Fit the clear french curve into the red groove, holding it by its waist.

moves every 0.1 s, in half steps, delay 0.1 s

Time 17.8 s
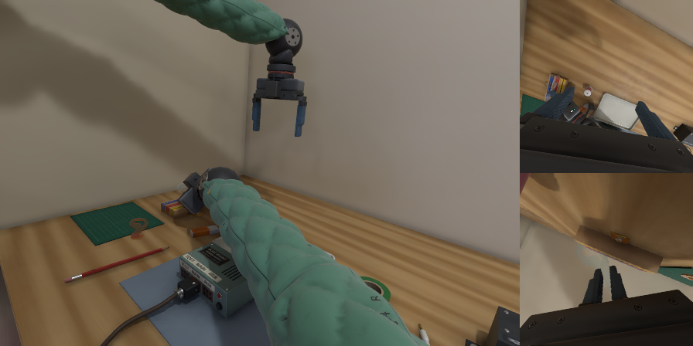C516 R455563422450535579445557440026e521536257 L512520421500600500585500448110e401437361

hold
hold
R498496497
R499496496
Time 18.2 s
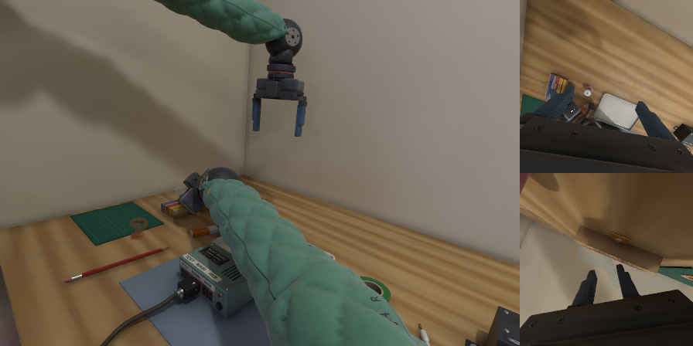C516 R455563422450535579445557440036e521536257 L512520421500600500585500448110e401437361

R503494493
R503494491
R508488487
R512478482500500500534
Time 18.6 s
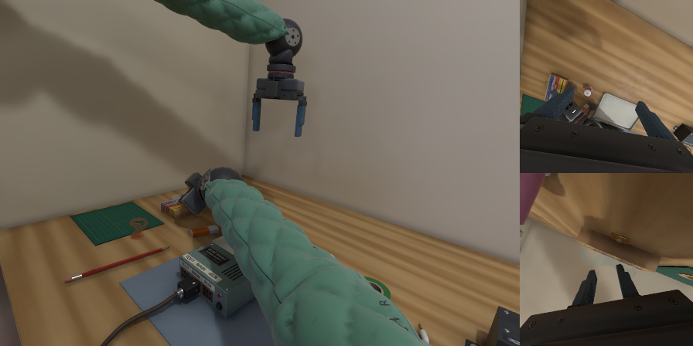C516 R457562420450535579445557440036e522536255 L512520421500600500585500448110e401437361

R519462478
R523448473
R523446473
R518448476
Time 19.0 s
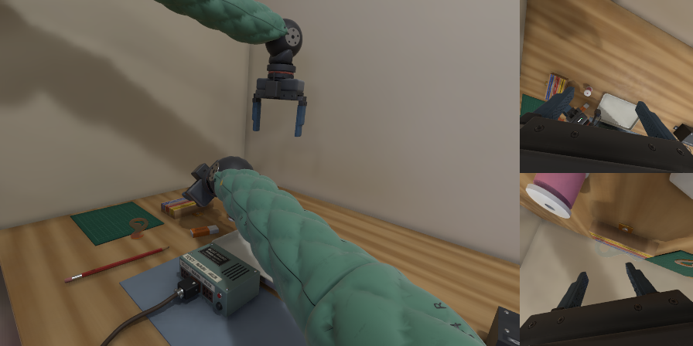C516 R463553415450535579445557440070e529532250 L512519421500600500585500448110e401437361

R515458483
R507472488
R501486494
hold
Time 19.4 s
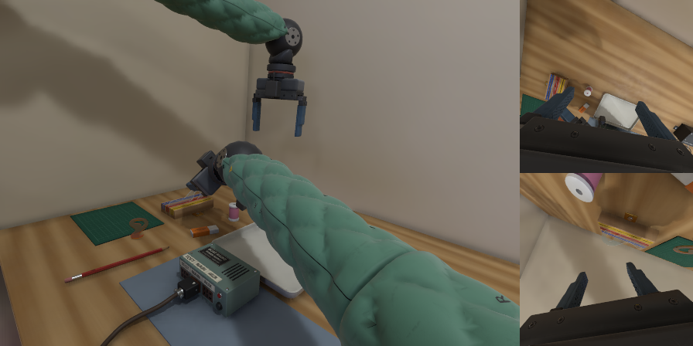C516 R465547412450535579445557440070e532530248 L512520421500600500585500448110e401437361

hold
hold
hold
R496496498
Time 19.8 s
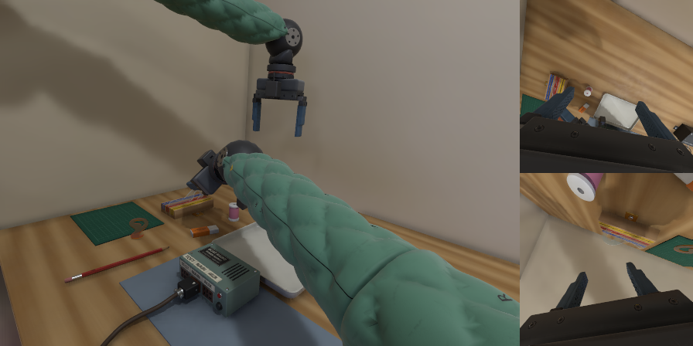C516 R465547412450535579445557440070e532530248 L512520421500600500585500448110e401437361

hold
hold
hold
hold
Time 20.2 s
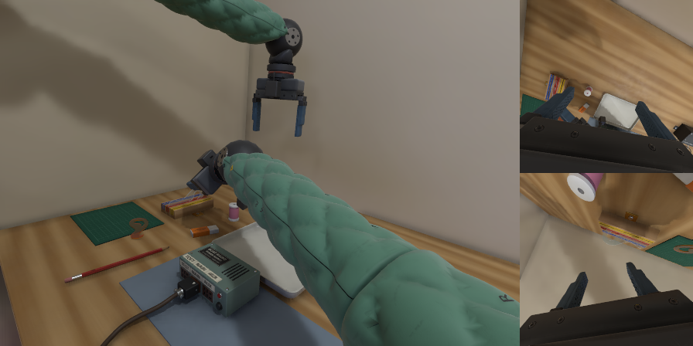C516 R466547412450535579445557440070e532530248 L512520421500600500585500448110e401437361

done
